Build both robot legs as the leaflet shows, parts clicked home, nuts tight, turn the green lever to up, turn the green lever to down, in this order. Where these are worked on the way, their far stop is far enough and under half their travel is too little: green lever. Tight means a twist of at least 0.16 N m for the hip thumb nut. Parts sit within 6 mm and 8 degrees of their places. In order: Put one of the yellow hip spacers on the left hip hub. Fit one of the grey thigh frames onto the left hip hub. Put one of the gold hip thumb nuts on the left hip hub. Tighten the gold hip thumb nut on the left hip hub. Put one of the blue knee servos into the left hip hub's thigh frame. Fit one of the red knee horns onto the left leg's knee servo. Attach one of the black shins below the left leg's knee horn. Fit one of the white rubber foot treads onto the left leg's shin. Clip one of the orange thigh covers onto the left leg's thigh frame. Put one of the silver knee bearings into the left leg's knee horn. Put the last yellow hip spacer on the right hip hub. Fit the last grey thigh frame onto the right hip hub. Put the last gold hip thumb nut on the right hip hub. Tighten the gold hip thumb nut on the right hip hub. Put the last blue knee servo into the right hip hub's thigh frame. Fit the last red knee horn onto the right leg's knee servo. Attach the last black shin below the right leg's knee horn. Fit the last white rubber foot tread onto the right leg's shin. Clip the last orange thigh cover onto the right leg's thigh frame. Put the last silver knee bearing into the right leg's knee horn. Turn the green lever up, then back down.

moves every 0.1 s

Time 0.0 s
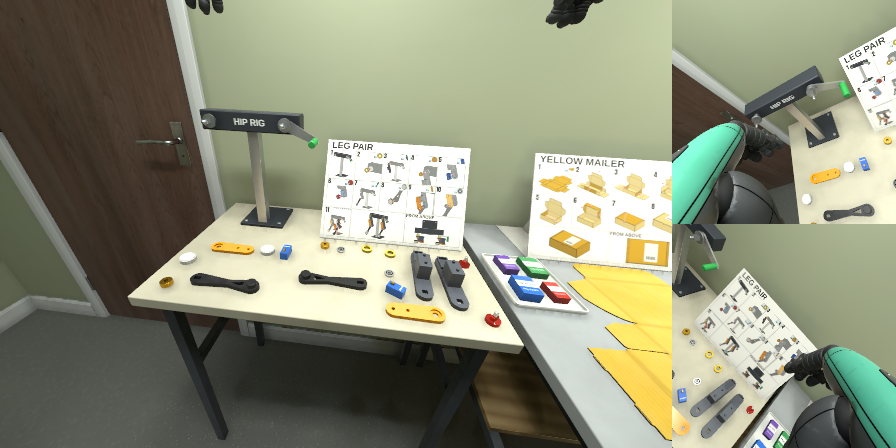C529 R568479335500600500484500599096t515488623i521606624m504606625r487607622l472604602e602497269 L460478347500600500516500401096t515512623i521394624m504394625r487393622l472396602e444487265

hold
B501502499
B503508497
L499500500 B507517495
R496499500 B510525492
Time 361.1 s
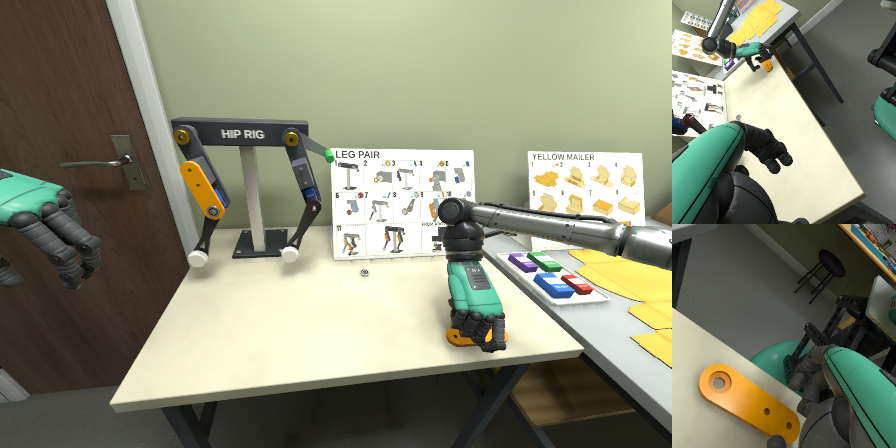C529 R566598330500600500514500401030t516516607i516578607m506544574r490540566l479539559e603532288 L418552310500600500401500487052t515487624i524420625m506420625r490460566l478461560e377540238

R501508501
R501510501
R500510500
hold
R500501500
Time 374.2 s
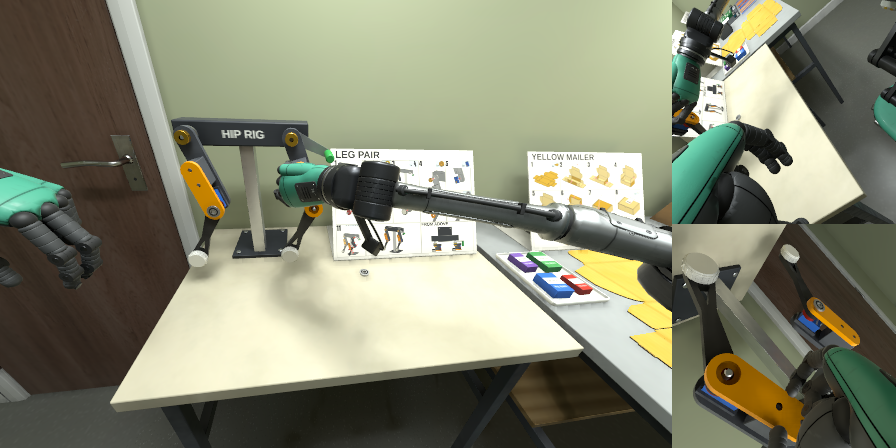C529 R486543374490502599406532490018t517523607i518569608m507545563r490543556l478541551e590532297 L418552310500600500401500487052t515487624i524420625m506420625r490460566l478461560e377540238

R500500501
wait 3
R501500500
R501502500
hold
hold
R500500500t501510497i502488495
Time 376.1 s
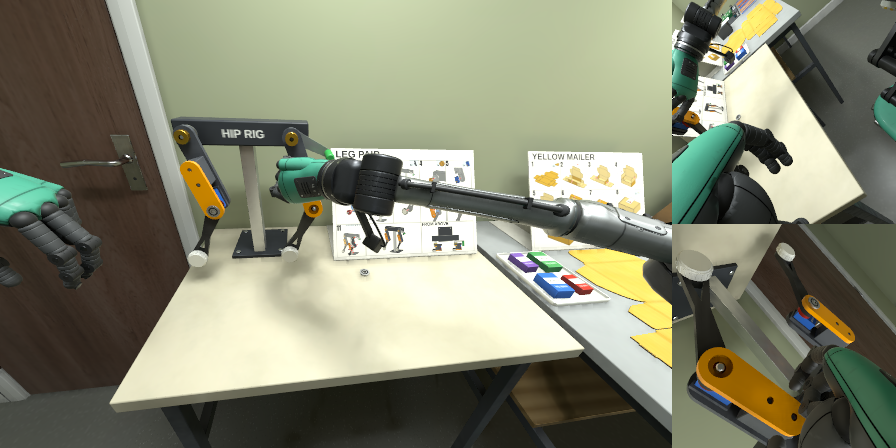C529 R486540372490502599406532490030t516516607i516578607m507544570r490541561l478539555e591531296 L418552310500600500401500487052t515487624i524420625m506420625r490460566l478461560e377540238

R501500494r500498503l500500502
Rr500499503
Rm500500501
Rr500500502l500500502
Rr500500502
Rt500502499i500497500r500501502l501500502
R500499499500499501500t501508499i501492500
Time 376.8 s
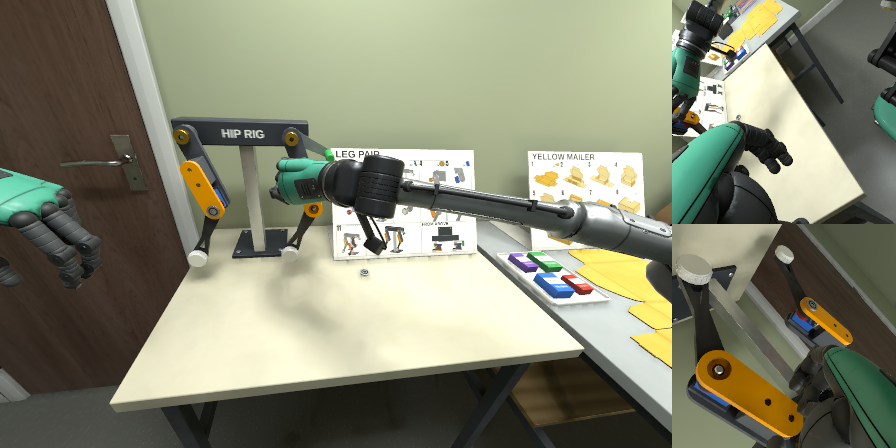C529 R486541371490502599406532490030t516516607i516577607m506544574r490539566l478539559e591531296 L418552310500600500401500487052t515487624i524420625m506420625r490460566l478461560e377540238

Rt501512500i501488501
R500500499500498501500t501511500i501488500
R500500500500498502500t501507500i501488500
Ri501495500
R500499500501499501500t501504500i501495500
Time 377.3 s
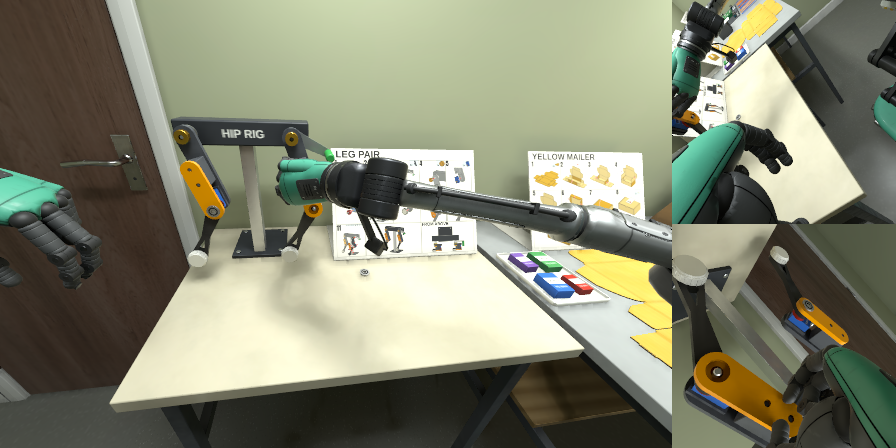C529 R486541371488502599405529488008t517530606i518561608m506544574r490540566l479539560e592532295 L418552310500600500401500487052t515487624i524420625m506420625r490460566l478461560e377540238

Rt500506500
R500500499t500499499i501495498r500500499
Rt500498500i500499500
Rt500501500
Rt500505498i500496498m500500499r500500499l500500499
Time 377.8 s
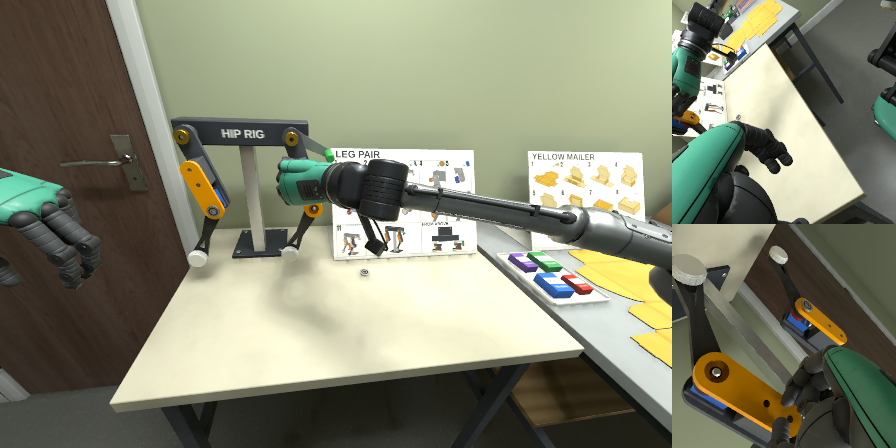C529 R486541371487501599405529487004t518532607i519558608m506544574r490540566l479539560e593533295 L418552310500600500401500487052t515487624i524420625m506420625r490460566l478461560e377540238

R500500500t500501500i500501500m500500501r500500501l499500500
R500500501t500501500i500499500m500500501l500500501
R499500502i500503501m500500501r500500501l500500501
R499500503
R498500505t500501500
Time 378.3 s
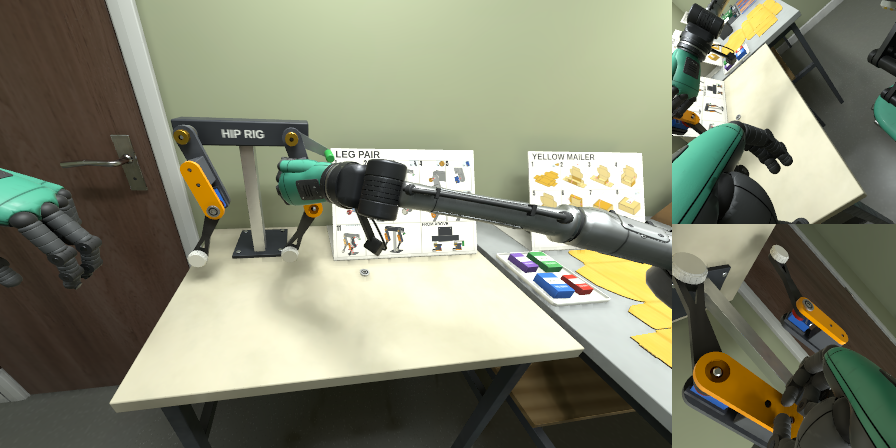C529 R486541372487501599405529487001t518535606i519558607m506543574r490540566l479539560e592533296 L418552310500600500401500487052t515487624i524420625m506420625r490460566l478461560e377540238

R497500506
R497501507
R497501509
R497501511t500504499i499498500m500500498r500500498l500500499
Rt501507498i500496499m500500497r500500497l501500497
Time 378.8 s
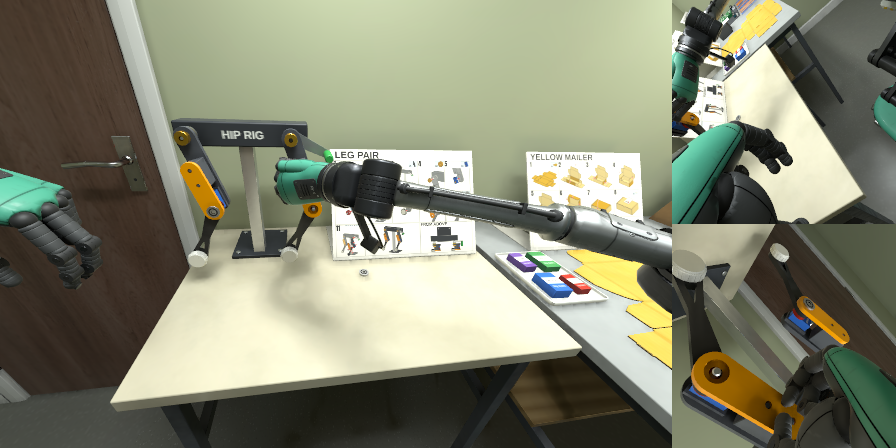C529 R484541373486501599405529487000t517535604i519556605m506543574r490540566l479539560e590533297 L418552310500600500401500487052t515487624i524420625m506420625r490460566l478461560e377540239

Rt501510497i501494498m500500497
R500500509t501507498i500496500m500500497r500500497l501501497
Rt501502500i500499502m500500497r500500497l501500497
R502500508t500501501i499500502l500500498
R501500506t500495503i499506503m500499500r499500500l501500500
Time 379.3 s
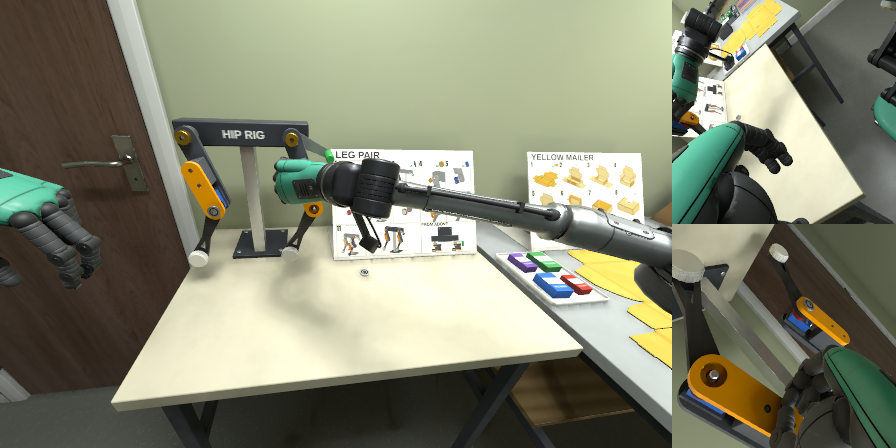C529 R484541374486501599405529486000t518541603i520553603m506543569r491540561l479539555e590533297 L418552310500600500401500487052t515487624i524420625m506420625r490460566l478461560e377540239

R501500503500500500500t498485505i497517505m500500502r500500502l500500502
R500499500t497478505i497523505m500500505r500500502
R500499498t497477504i497522503r500500502l500500502
R501499497t498481502r500500502l500500502
R502500493499500500500t499485500i499504500r500500502
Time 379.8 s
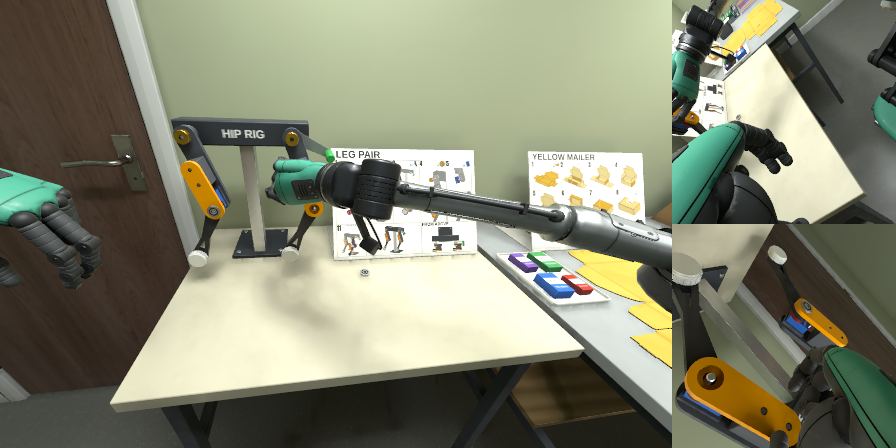C529 R484541372486501599405529486028t515518607i516578608m506543574r490540564l479539558e591533296 L418552310500600500401500487052t515487624i524420625m506420625r490460566l478461560e377540238

R505501481496500501500t500491499r500500502l500500502
R509503471492500503500t501500499i500499500
R517510471483501507500t501504499
R523517477473502510500
R526522488469504510500e519494485
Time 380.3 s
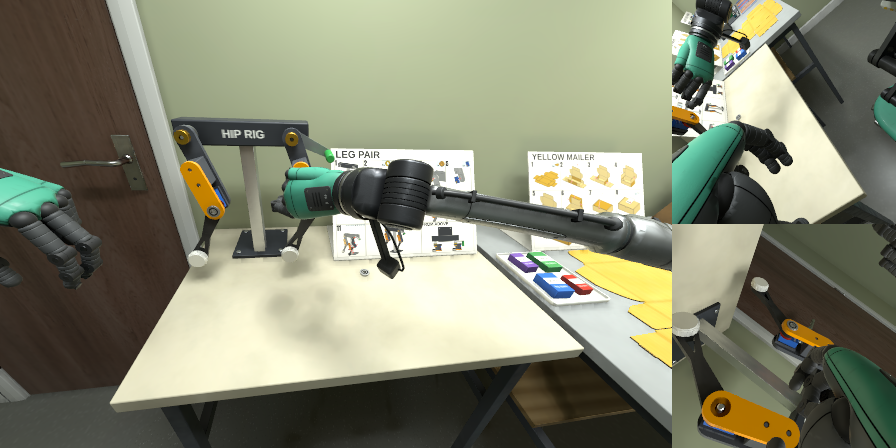C529 R491546359486525596403516482031t516515607i516578608m506543574r490540566l479539560e600533291 L418552310500600500401500487052t515487624i524420625m506420625r490460566l478461560e377540238

R526525498468506510500t500501500e514495488
R526528506468508510500
R527530511468509509500
R527532515469510507500
R526533518469511506500
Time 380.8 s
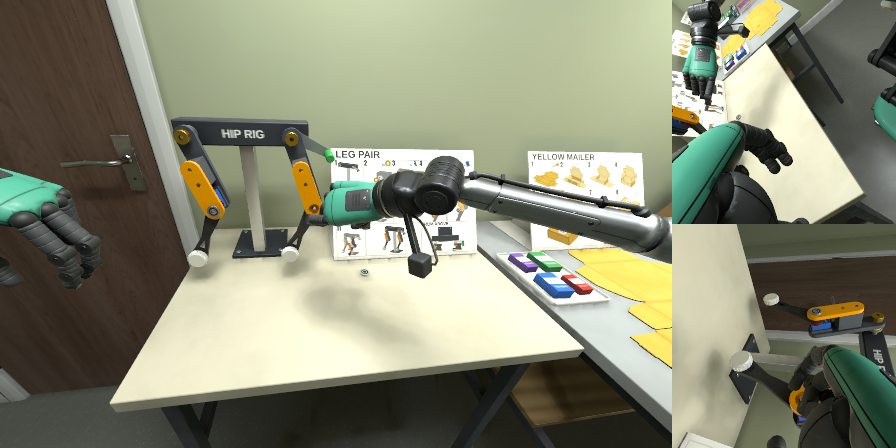C529 R505564361491572568400491495030t516516607i516578608m506543574r490540566l479539560e605533287 L418552310500600500401500487052t515487624i524420625m506420625r490460566l478461560e377540238

R525535520469513505500
R524537522470514504500
R523538523471514502500e483507514
R521539522471514500500e477506516
R516535519475513499500
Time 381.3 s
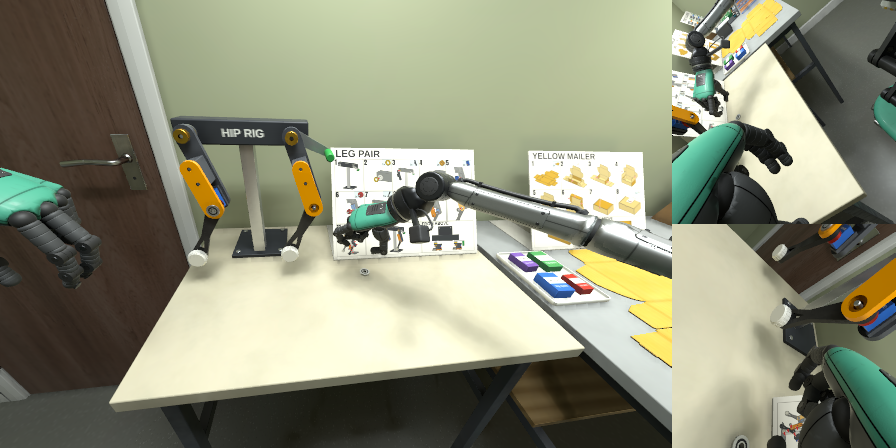C529 R518585371497598520404492526030t516516607i516578608m506543574r490540566l479539560e597538293 L418552310500600500401500487052t515487624i524420625m506420625r490460566l478461560e377540238

R511530514480511499500
R507524508488507498500
R504516504496503499500
R502508501
hold
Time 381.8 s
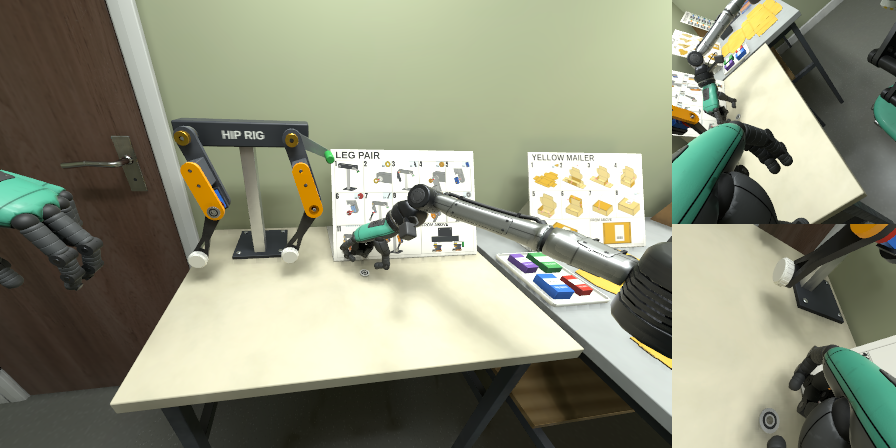C529 R522597374499600499407500538030t516516607i516578608m506543574r490540566l479539560e590543297 L418553310500600500401500487052t515487624i524420625m506420625r490460566l478461560e377540238

hold
R500499500500501499500
hold
hold
R502505500t500502499i500497500
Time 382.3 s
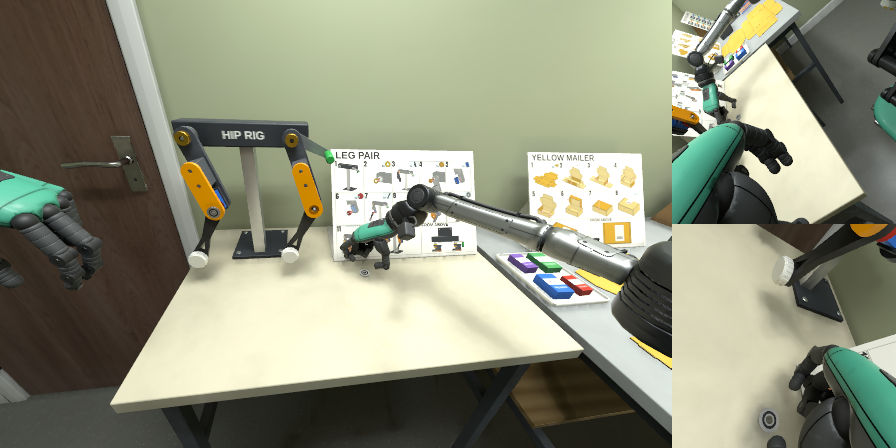C529 R522597375500600500408500539030t516516607i516578608m506543574r490540566l479539560e590542297 L418553310500600500401500487052t515487624i524420625m506420625r490460566l478461560e377540238

R503511500t501504499i501495500
R503514499t501505500i501495500
R501513499t500504499i500497499l500500499
R500507500t500501500i500499500l500499500
Rt500501499i500497499
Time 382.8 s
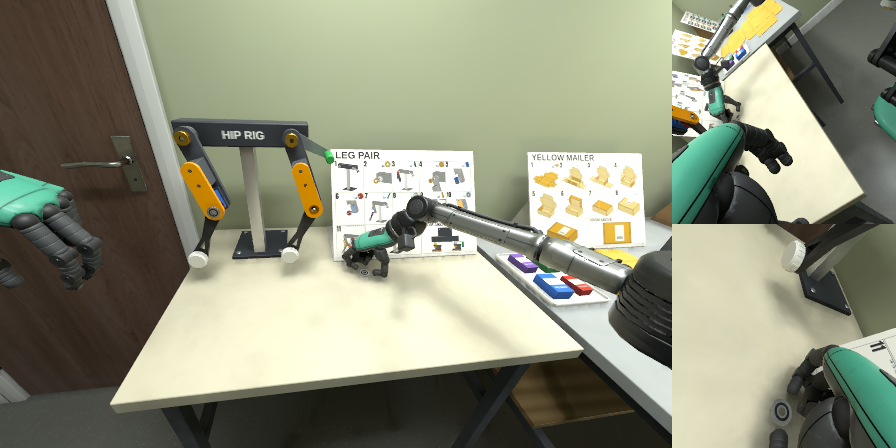C529 R523603374500600500408500538022t516521606i517573607m506543574r490540566l479539559e590545297 L418553310500600500401500487052t515487624i524420625m506420625r490460566l478461560e377540238

Rt500506499i501492498m500500497r500501498l500500498
Rt500499500i500499500m500501500r500501500l500501500
Rt500499501i499503501m500500501
R500502500l500500501
R500504500
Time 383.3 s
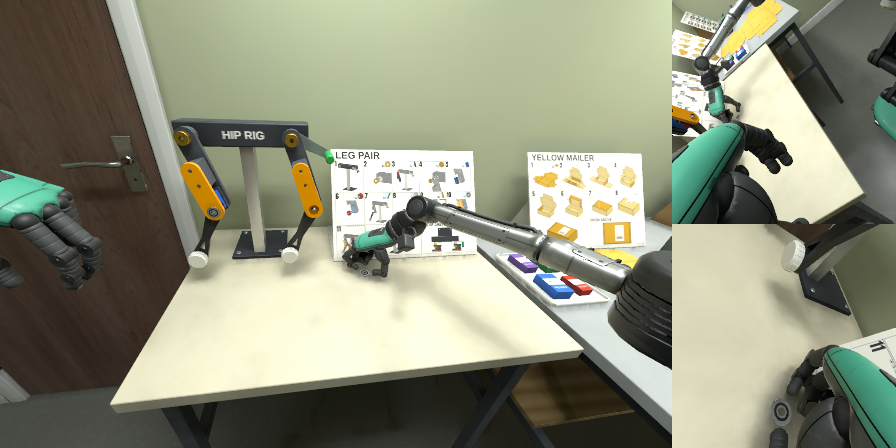C529 R523603375500600500408500539021t516522606i517572607m506543574r490541566l478539559e590545297 L418553310500600500401500487052t515487624i524420625m506420625r490460566l478461560e377540238

R500505500i500501500
R500505499
R500505499
R501505500
R500499500
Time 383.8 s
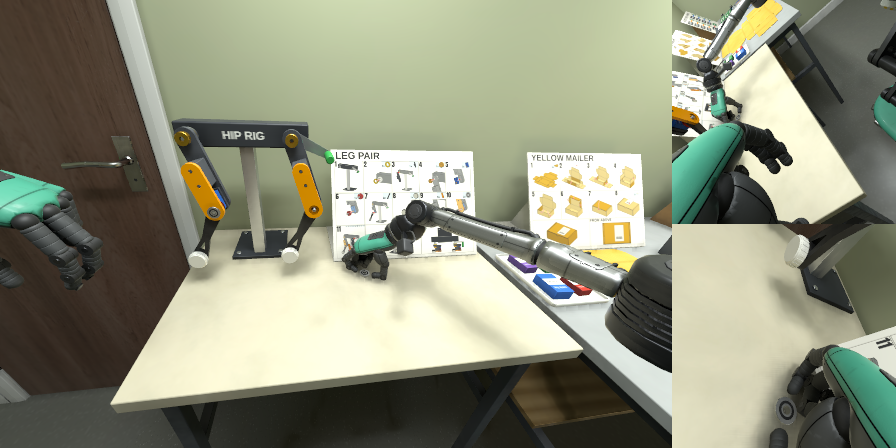C529 R523605375500600500408500539021t516522606i517572607m506543574r490541566l478539559e589547298 L418553310500600500401500487052t515487624i524420625m506420625r490460566l478461560e377540238

Rt501499500i500500501
hold
hold
hold
hold
R501498500
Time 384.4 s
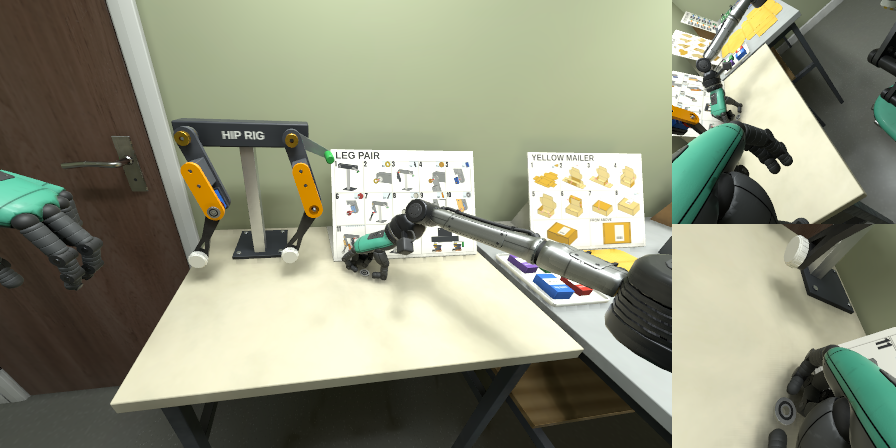C529 R523605375500600500408500538022t517521606i517572608m506543574r490541566l478539559e589546297 L418553310500600500401500487052t515487624i524420625m506420625r490460566l478461560e377540238

R501497499
hold
R500498500
R500499500
hold
Rt500503500i500497500
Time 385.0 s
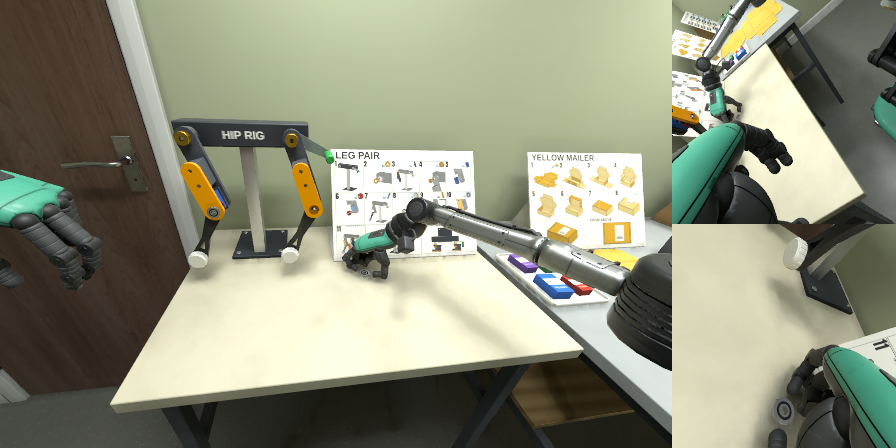C529 R523604374500600500408500538022t517521606i517573608m506543574r490541566l478539559e590546297 L418553310500600500401500487052t515487624i524420625m506420625r490460566l478461560e377540238

Rt500505500i500495500
Ri501495500
R500500501t500503500i501495500
Rt500502500i501495500
R500499500t500502500i500495500
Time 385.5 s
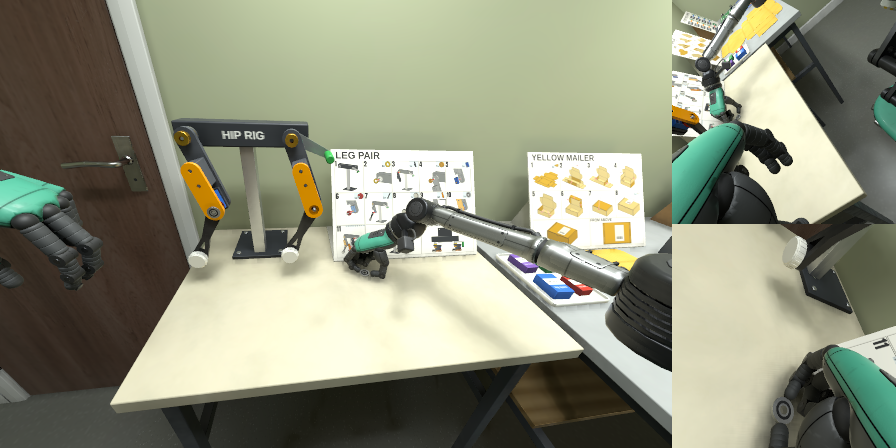C529 R523604375500600500408500539013t517526606i518565608m506543574r490541566l478539559e590546297 L418553310500600500401500487052t515487624i524420625m506420625r490460566l478461560e377540238

Rt500502500i500495500
Rt500503500i500495500
Rt500499500i500499500
Rt501504498i501496497m500500499r500500499l501500499
Rt501506497i501494496m500500497r500500497l501500497
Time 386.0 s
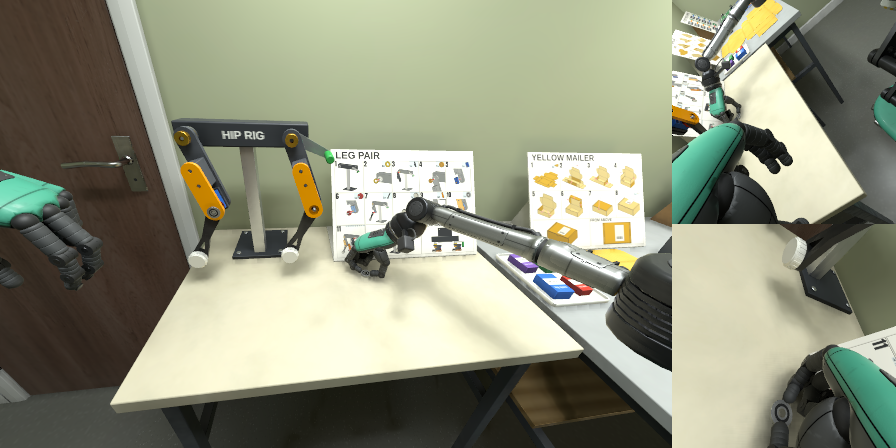C529 R523604375500600500408500539010t517528607i518562608m506543574r490541565l479539559e590546297 L418553310500600500401500487052t515487624i524420625m506420625r490460566l478461560e377540238

Ri501495497
Ri501493497m500500497r500500497l500500497
Rt500505497m500500497r499500497l500500498
Rt500506497i502491496m500500497l500501498
Rm500500497r500500497l500501498
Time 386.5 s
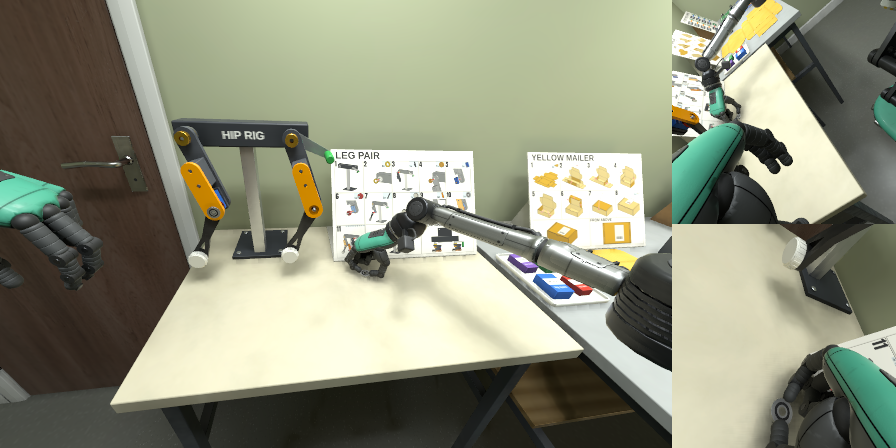C529 R523604375500600500408500539010t518529607i518563608m506543569r490541561l479540555e590546297 L418553310500600500401500487052t515487624i524420625m506420625r490460566l478461560e377540238

hold
Rt500508496i502490495m500500497r500501498l500501498
hold
Rt500509495i501488494m500501498r500501498l500501498
hold
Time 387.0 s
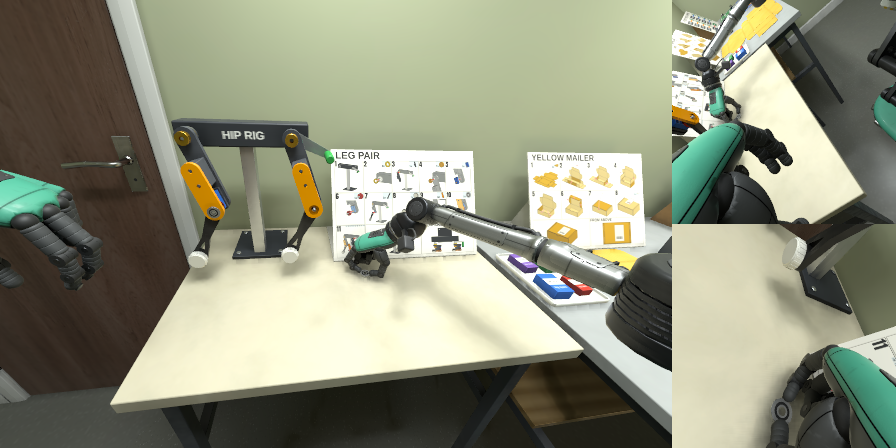C529 R523604375500600500408500539010t518529607i518563608m506544565r490542558l478541552e590546297 L418553310500600500401500487052t515487624i524420625m506420625r490460566l478461560e377540238

Rm500501498r500501498
hold
hold
R499496498503498501500
R497491496507495501500
R494484493514489501500
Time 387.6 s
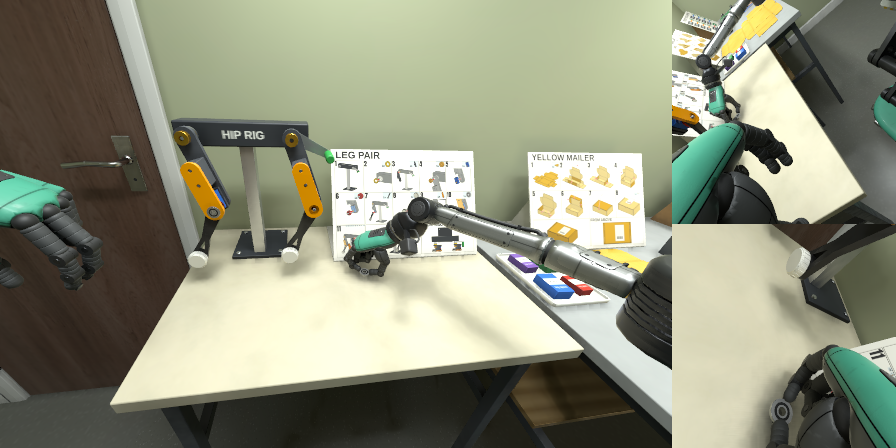C529 R522601374499600507406497533010t518529607i518563608m506545563r490542556l478541551e592546296 L418553310500600500401500487052t515487624i524420625m506420625r490460566l478461560e377540238

R490478489520484500500
R487475486524482499500
R484473485526481498500
R483473484527481496500e515491489
R482473484527482494500
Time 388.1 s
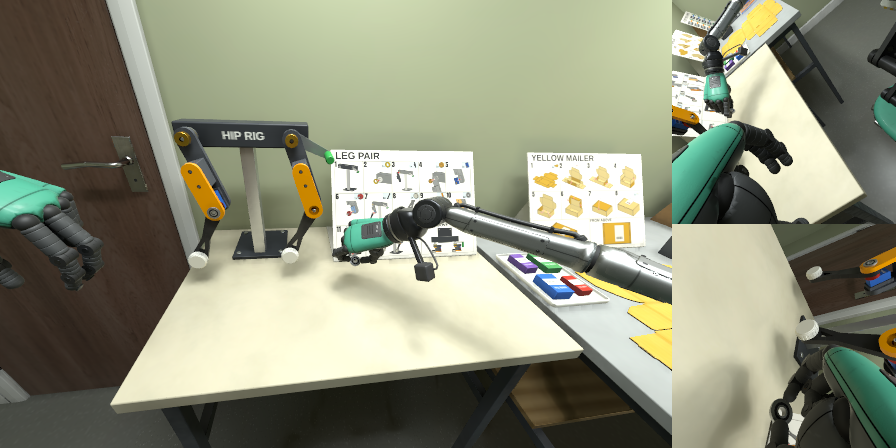C529 R514587368493586551400495496010t518529607i518563608m506545563r490542556l478541551e601543290 L418553310500600500401500487052t515487624i524420625m506420625r490460566l478461560e377540238

R482473485527483492500
R482474486527485490500
R481474487527486489500
R481476488527487488500
R481476489528489487500
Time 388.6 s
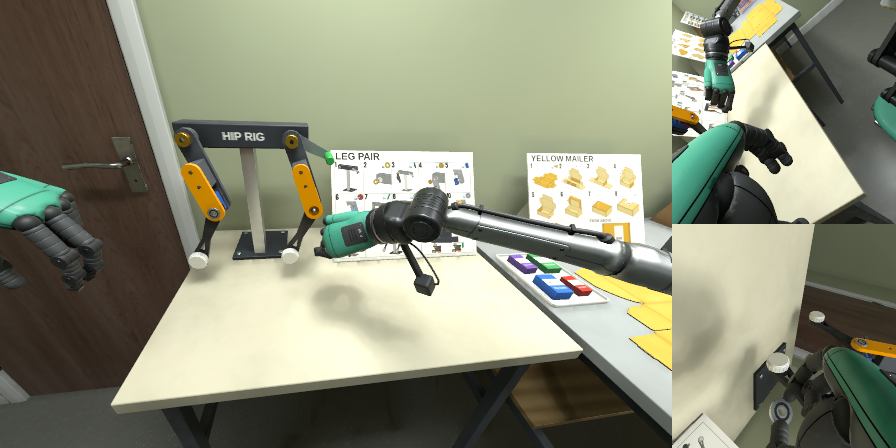C529 R503572363488551585407524473010t518529607i518563608m506545563r490542556l478541551e604539288 L418553310500600500401500487052t515487624i524420625m506420625r490460566l478461560e377540238

R482477491528491486500
R482478494528493485500e491493507
R483481497528495485500e490494508
R486485501525497486500
R489488505520498488500
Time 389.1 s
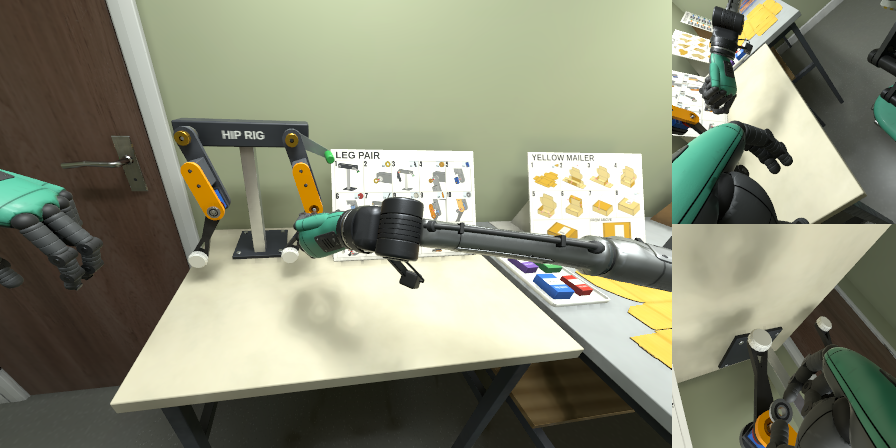C529 R495560362486508599421559484010t518529607i518563608m506545563r490542556l478541551e599536292 L418553310500600500401500487052t515487624i524420625m506420625r490460566l478461560e377540238

R493493507513499493500
R496497507506500497500
R498499505502500499500
R500499502
hold
hold
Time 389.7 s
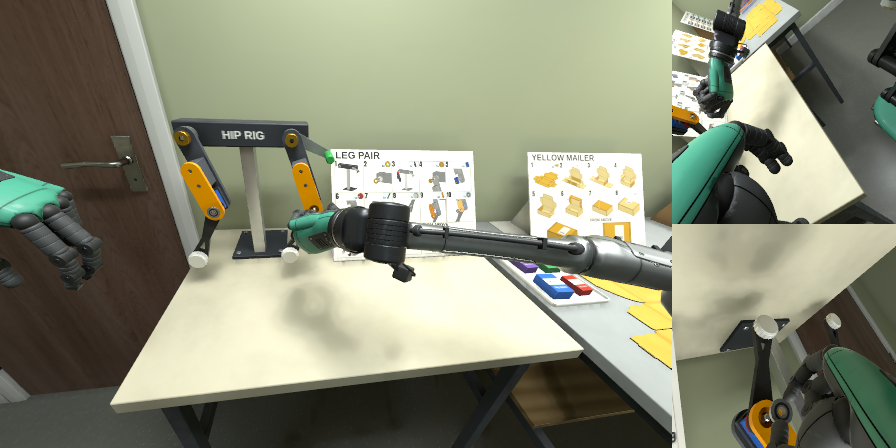C529 R493559364486500599424564489010t518529607i518563608m506545563r490542556l478541551e596536294 L418553310500600500401500487052t515487624i524420625m506420625r490460566l478461560e377540238

R497499507499502500500
R494499514498503499500
R495499513498502499500
R498499509
R500499505
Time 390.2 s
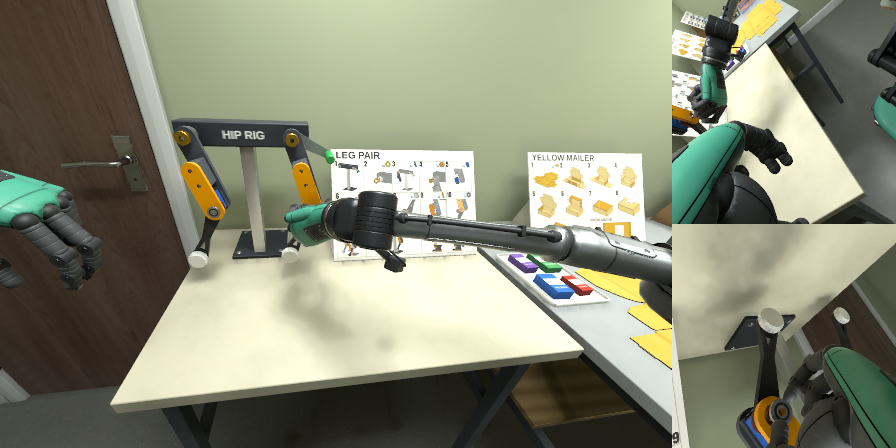C529 R491558369489502599424564490010t518529607i518563608m506545563r490542556l478541551e592535296 L418553310500600500401500487052t515487624i524420625m506420625r490460566l478461560e377540238

hold
hold
hold
hold
R499500500501500501500
R499501501
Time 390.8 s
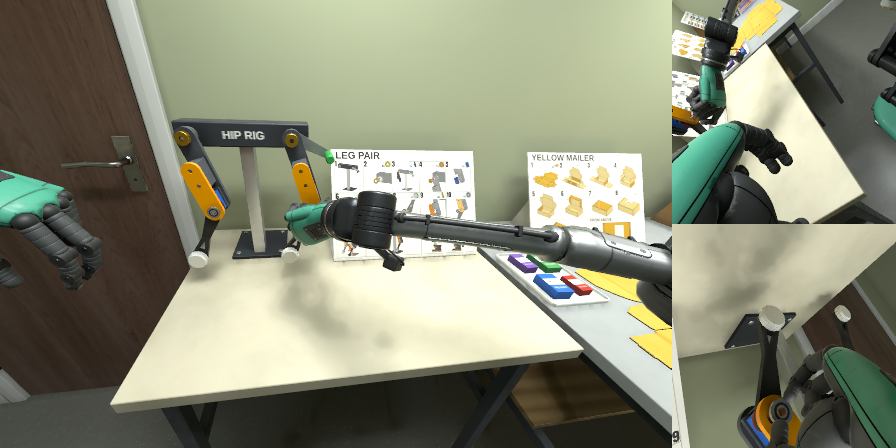C529 R491559370489501599423564491010t518529607i518563608m506545563r490542556l478541551e592536296 L418553310500600500401500487052t515487624i524420625m506420625r490460566l478461560e377540238

R499500503
R500500504
R500500503
R500500502
R500499502
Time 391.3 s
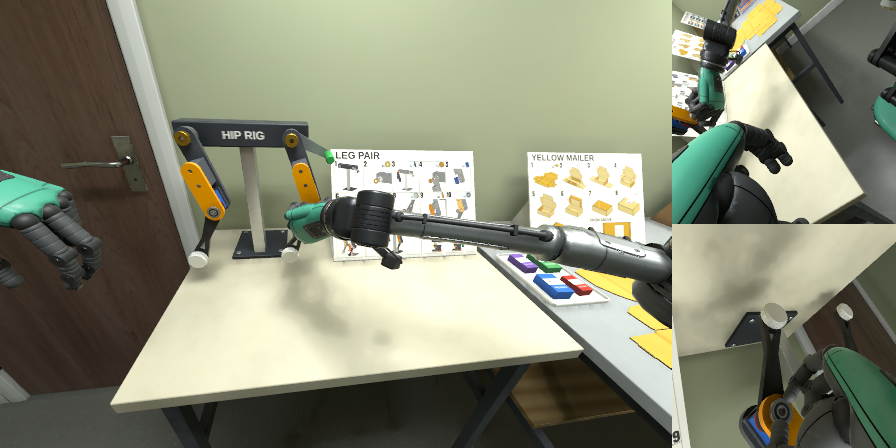C529 R491559372489501599423563491010t518529607i518563608m506545563r490542556l478541551e591536297 L418553310500600500401500487052t515487624i524420625m506420625r490460566l478461560e377540238

R500500503
R500500503
R500500503
R500500504
R500500504
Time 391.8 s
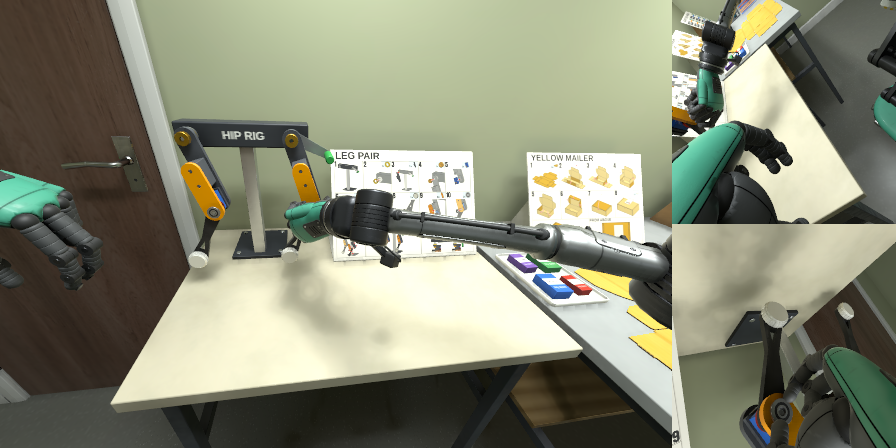C529 R490559373489501599423563491010t518529607i518563608m506545563r490542556l478541551e590536297 L418553310500600500401500487052t515487624i524420625m506420625r490460566l478461560e377540238

R500500501
Rt499509495r499501499
R500500501
hold
hold
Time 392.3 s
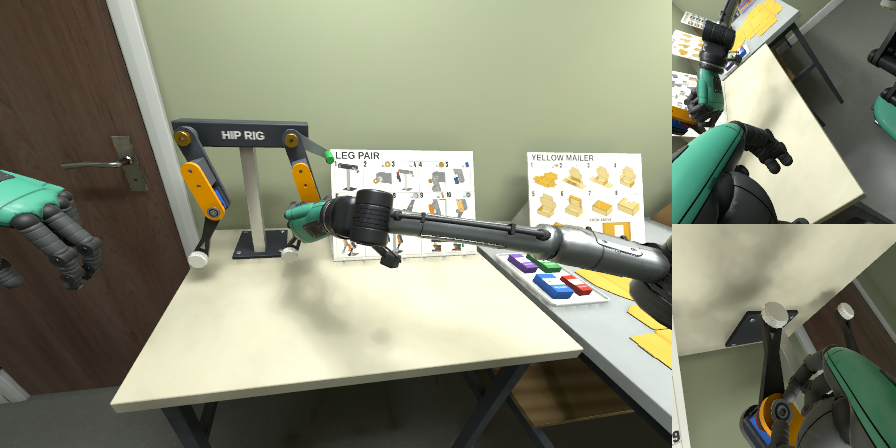C529 R490559373489501599423563491010t517529607i518563608m506545563r489543556l478542551e591536297 L418553310500600500401500487052t515487624i524420625m506420625r490460566l478461560e377540238

hold
R500500503t500511494i503487494
R500500506t500515492i503484491
R499500508i503483491
R499500510
R499500512
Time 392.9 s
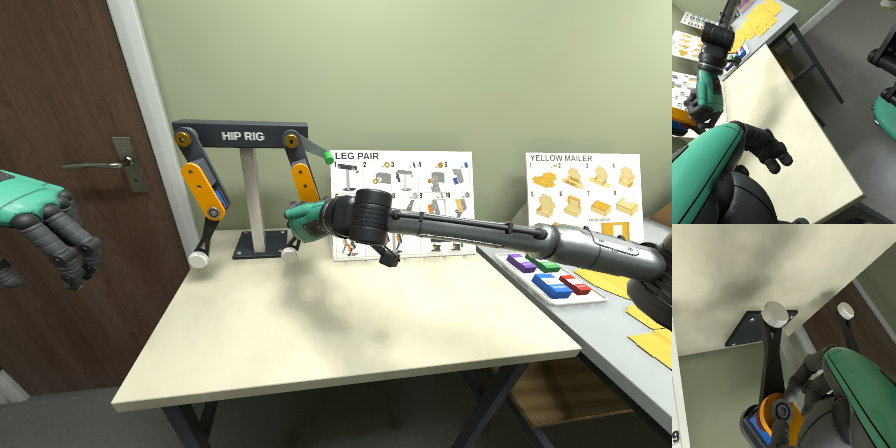C529 R490559374489501599423563490010t517529606i518563608m506545563r489543556l478542551e590536298 L418553310500600500401500487052t515487624i524420625m506420625r490460566l478461560e377540239

R499500514t502515492
hold
hold
hold
R500500509t501508497i501491497
R500500506t500500501i500499500
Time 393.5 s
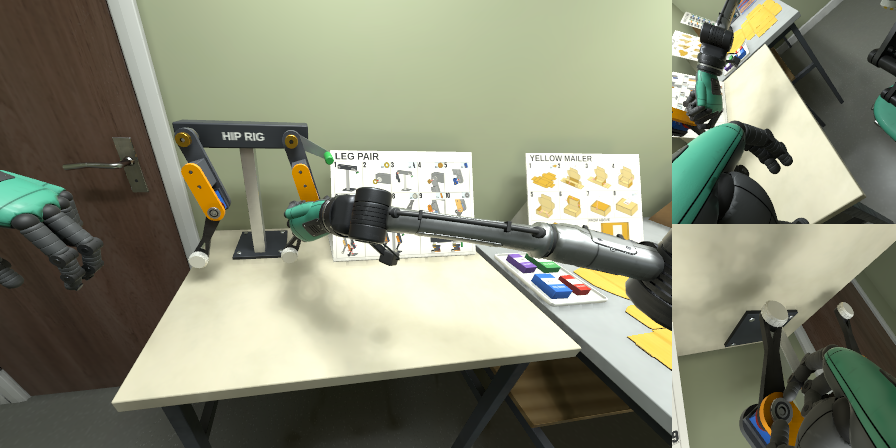C529 R490559374488502599423563490010t518529606i519563607m506545563r489543556l478542551e590536298 L418553310500600500401500487052t515487624i524420625m506420625r490460566l478461560e377540239

R500500502t500499500i500501500
R500500499500500500500t500498500i500502500
R501499496t500497500i500503500
R501499491t500496500i500503500
R502499480t499494500i499507500m500499504r500498504l500499502
